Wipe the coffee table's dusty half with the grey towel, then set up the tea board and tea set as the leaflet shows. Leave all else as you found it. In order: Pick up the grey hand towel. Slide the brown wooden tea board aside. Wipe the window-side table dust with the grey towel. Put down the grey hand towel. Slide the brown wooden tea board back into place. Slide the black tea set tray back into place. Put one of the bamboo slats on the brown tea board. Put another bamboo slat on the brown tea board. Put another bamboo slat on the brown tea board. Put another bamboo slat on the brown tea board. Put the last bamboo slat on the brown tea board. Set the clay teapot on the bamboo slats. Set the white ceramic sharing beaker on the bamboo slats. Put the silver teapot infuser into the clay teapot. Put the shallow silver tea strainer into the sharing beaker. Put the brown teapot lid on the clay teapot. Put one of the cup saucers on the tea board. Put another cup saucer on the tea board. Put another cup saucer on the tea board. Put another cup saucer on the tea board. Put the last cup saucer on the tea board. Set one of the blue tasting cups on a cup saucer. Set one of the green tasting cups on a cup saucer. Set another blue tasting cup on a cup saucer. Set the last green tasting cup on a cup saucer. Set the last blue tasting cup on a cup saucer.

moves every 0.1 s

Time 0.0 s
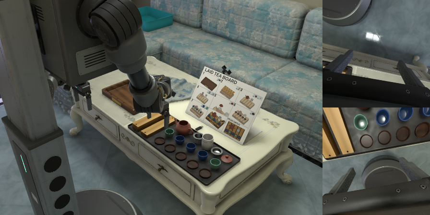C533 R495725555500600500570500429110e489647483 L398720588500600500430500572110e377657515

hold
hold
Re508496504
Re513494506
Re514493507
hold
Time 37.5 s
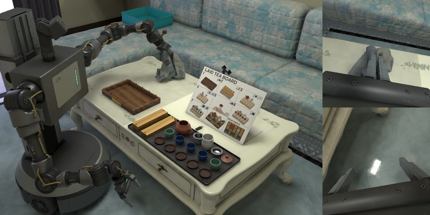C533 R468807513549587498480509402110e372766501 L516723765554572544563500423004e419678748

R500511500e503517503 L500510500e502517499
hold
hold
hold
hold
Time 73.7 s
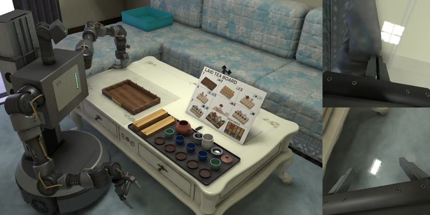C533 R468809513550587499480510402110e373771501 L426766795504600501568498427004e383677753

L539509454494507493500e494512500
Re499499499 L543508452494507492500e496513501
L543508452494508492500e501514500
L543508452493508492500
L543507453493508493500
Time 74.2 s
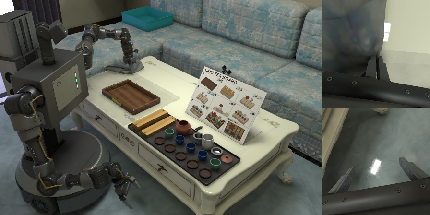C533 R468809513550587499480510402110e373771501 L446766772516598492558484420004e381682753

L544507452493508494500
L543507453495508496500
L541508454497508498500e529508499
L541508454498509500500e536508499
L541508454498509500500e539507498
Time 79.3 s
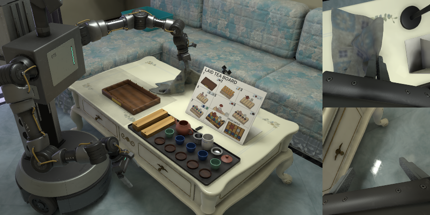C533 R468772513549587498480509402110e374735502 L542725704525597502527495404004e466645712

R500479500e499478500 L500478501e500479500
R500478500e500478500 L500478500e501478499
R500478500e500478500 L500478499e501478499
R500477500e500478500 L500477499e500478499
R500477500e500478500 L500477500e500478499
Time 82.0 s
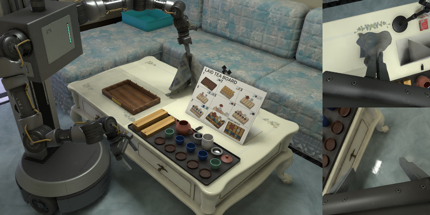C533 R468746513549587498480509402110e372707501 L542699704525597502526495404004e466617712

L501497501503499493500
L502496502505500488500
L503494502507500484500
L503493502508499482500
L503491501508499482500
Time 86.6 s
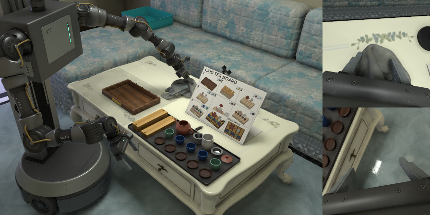C533 R468746513549587498480509402110e372706501 L549753717555581520535499406074e464654705

L499479499e500478513
L497464497
L493456493
L485462482500503501500
L477476473500507504503
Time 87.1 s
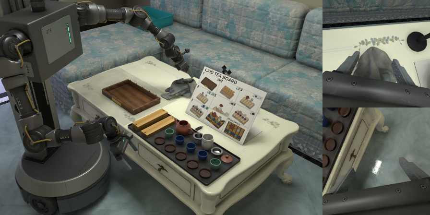C533 R468746513549587498480509402110e373707501 L546737714555581519534499406080e462640715

L473488468500512507500
L473494467499515509505
L470497464499517509500
L467499462499518510500e497490505
L464501459499518510500e500489502
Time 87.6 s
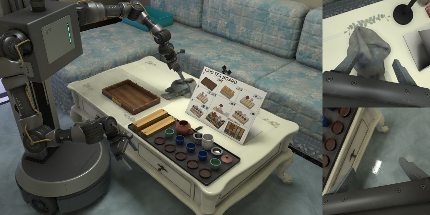C533 R468746513549587498480509402110e372707501 L531734697547588506510502400085e458634721

R500500500 L462502457499518510504e502492499
L460503456500517510500
L461503456500517510500
L460506455501518509500
L460507455502518509504
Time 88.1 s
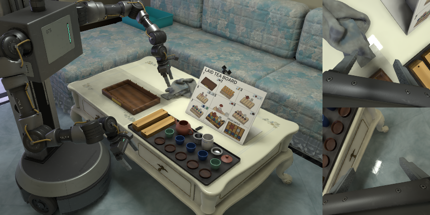C533 R468746513549587498480509402110e372707501 L512735675532595494479501402089e460631719

L460509456503517509500
L461510457504517509500e520502472
L460512458505517509500
L460512458505517508504
L460513458505517508500
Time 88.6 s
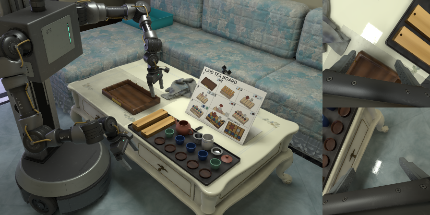C533 R468746513549587498480509402110e373707501 L492741653516599494451503413097e470634705

L461513459504517508500
L462512460504517508500
L464511463504516508503e515511452
L471509469504513506500e512508457
L480506478503509504500
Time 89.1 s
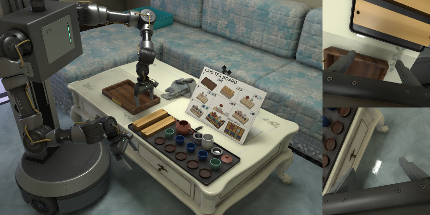C533 R468746513549587498480509402110e373707501 L474746634502600499429501430100e478639683

L489504489
R499500500 L496502496
L500500500500500501500
hold
hold
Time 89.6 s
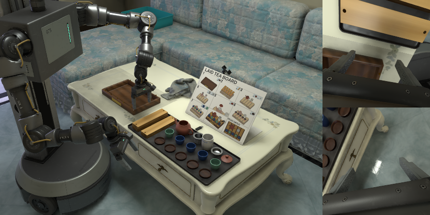C533 R468746513549587498480509402110e372706501 L471747631500600500426500433100e479640679

hold
L500511500
L499522500
L499533500
L500535500
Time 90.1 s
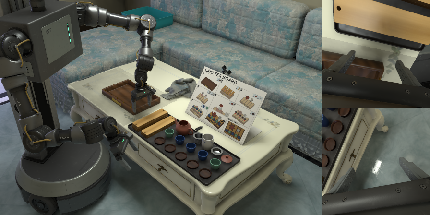C533 R468746513549587498480509402110e372706501 L471755631499600500426500433100e478646678

L500531501
L500523500
L503514497
L505509494
L508503491
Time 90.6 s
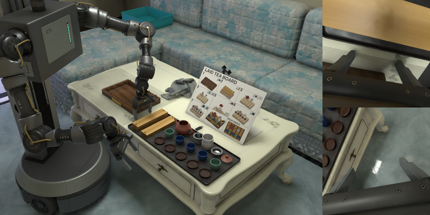C533 R468746513549587498480509402110e372706501 L472766630499600500426500433100e476653675

L509501489
L511500487
L513500486
L518499480
L521499476e503498475
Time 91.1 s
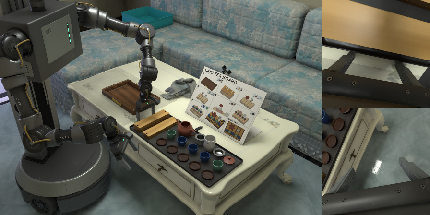C533 R468746513549587498480509402110e372706501 L478766624499600501426500433100e477654668

L515498483e503497482
L506497494
L496496505
L493496509
L494497508
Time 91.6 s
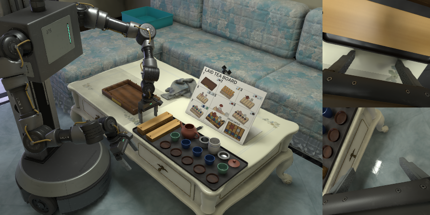C533 R468746513549587498480509402110e372707501 L480765621500600500426500433100e477653665

hold
hold
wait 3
L499500499
hold
L500500499
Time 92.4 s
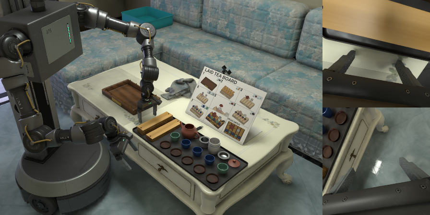C533 R468746513549587498480509402110e372707501 L479765622500600500426500433100e477652666

hold
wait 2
L501501511
L503501523
L504502536
L505502541
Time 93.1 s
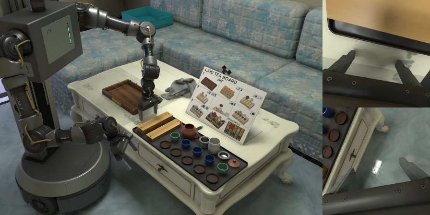C533 R468746513549587498480509402110e372707501 L480765630500600501426500433100e477652673

L505503543
L505503539
L501502529
L496501521e492502522
L492500514e492504519
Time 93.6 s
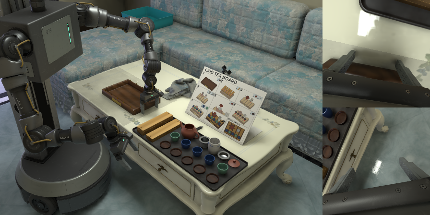C533 R468746513549587498480509402110e372707501 L481766647500600500426500433100e474651687

R500500500 L489500513e493502517
L488500514e495499515
L485500517
L480500523500499500500
R500499501 L474500528
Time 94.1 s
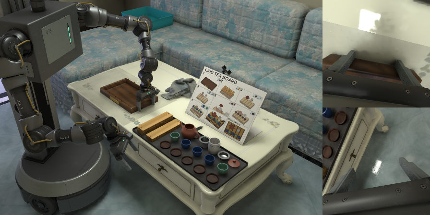C533 R468746513549587498480509402110e372707501 L475766654500600500426500433100e470651696

L470500532
L469500534
L469500533e476501537
L469501534
L472501531
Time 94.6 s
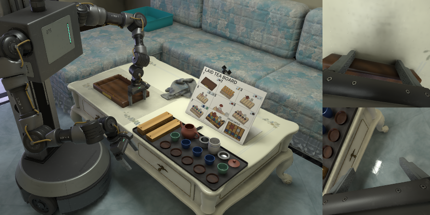C533 R468746513549587498480509402110e373707501 L460766670500600500426501433100e460650713

L477501526
L490499511
L502497497
L508491490
R500500499 L507483492
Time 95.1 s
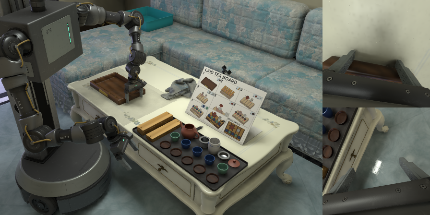C533 R468746513549587498480509402110e372707501 L456765675500600500426500433100e457649718

L504470495
L501462498
L501464500
L500473500
L500485500
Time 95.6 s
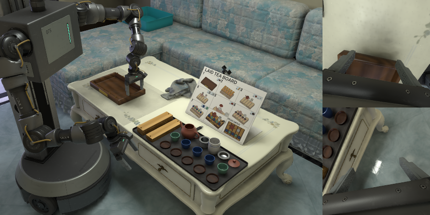C533 R468746513549587498480509402110e372707501 L457749674500600500426500433100e456640722

hold
hold
hold
L492492501
L484485504
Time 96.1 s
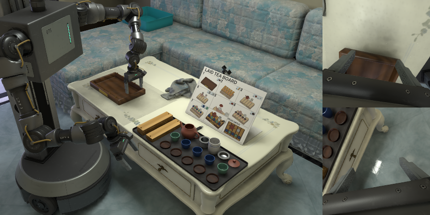C533 R468746513549587498480509402110e372707501 L455746674500600500426500432100e455639723

L478485506500495500500
L476492507500489500500e491495510
L477497505500484500500
L481499504500481500500
L482500504500480500500
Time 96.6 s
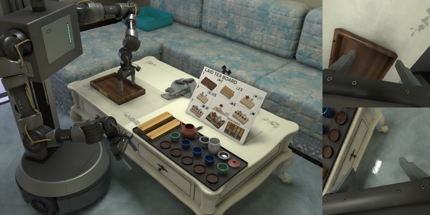C533 R468746513549587498480509402110e372707501 L445742677500600500444500417100e451637728

L481500505500480500500
L479501506500480500500
L478501506500480501500
L477502505500480501500
L477502506500480500500
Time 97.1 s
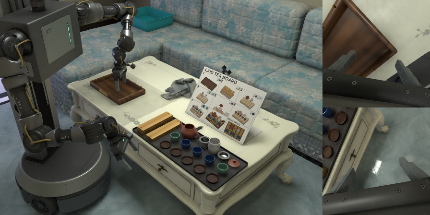C533 R468746513549587498480509402110e372707501 L434743679499600500476500403100e446639731

L475502506500480500500
L474502506500480500500
L474503506500480500500
L474504506500480500500
L473504506500480500500
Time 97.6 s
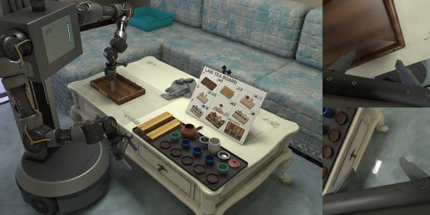C533 R468746513549587498480509402110e372707501 L421745682500600500512500401100e440641735

L472503507500480500500
L473502507500480500500
L473503507500480500500
L473503506499480500500
L473503505499480500500
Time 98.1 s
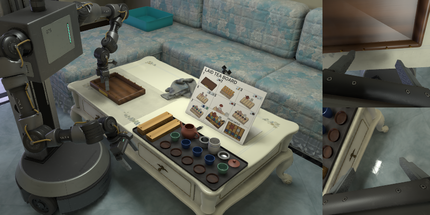C533 R468746513549587498480509402110e372707501 L407746686500600500546500411100e432643740

L474503506500481500500e478504510
L476503506500482500500e481505508
L480502505500485500500
L487501504499489500500
L493500502499494500500
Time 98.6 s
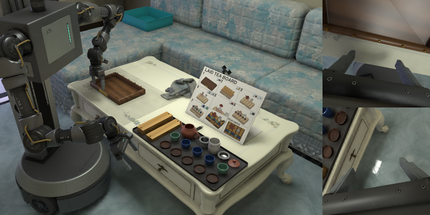C533 R468746513549587498480509402110e373707501 L397747688499600500567500426100e424644743

hold
hold
hold
L500512499
L500525499
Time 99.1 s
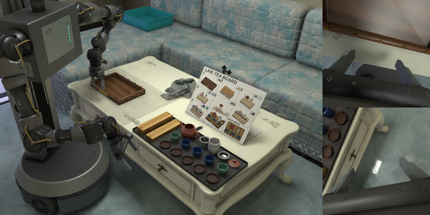C533 R468746513549587498480509402110e373707501 L397750688499600500568500427100e424645743

L501535499
L501536500
L500531500
L501522500
L504512503
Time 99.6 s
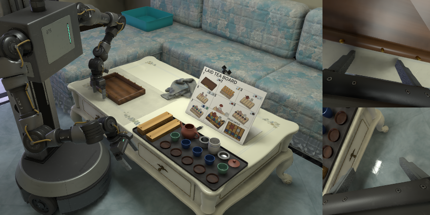C533 R468746513549587498480509402110e373707501 L397765688499600499568500426100e427657738

L508506507
L511502510
L513501511
L514500513
L519500518
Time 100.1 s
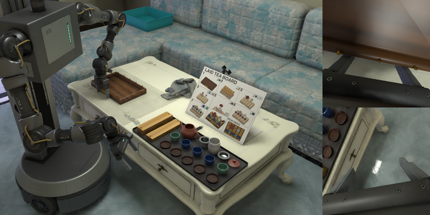C533 R468746513549587498480509402110e373707501 L403766694499600499568500426100e428654739

L526500523
L531499528
L534499531
L535499532
L535500532
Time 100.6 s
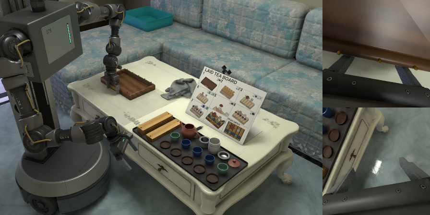C533 R468746513549587498480509402110e373707501 L418766707499600499568500426100e427643743

L535500531
L536499531
L535499531
L534499531
L535499532501500499500
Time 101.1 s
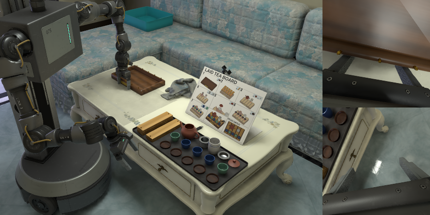C533 R468746513549587498480509402110e373707501 L436766723499600499568500426100e426638744

L535499531
L534499532e507498497
L534499531
L535499531
L534500530
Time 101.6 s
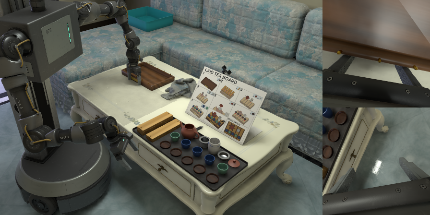C533 R468746513549587498480509402110e372707501 L453766739499600500568500426100e429638742

L534500530
L534500530
L534500529
L532500528
L527499525500501500500
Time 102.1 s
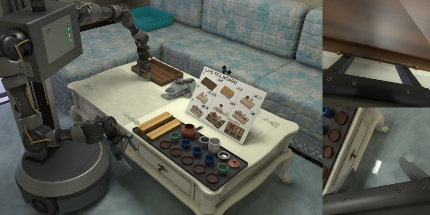C533 R468746513549587498480509402110e372707501 L469766753500600499568500426100e435644738

L513498512
L499496499
L491491493
L491484494
L495472496
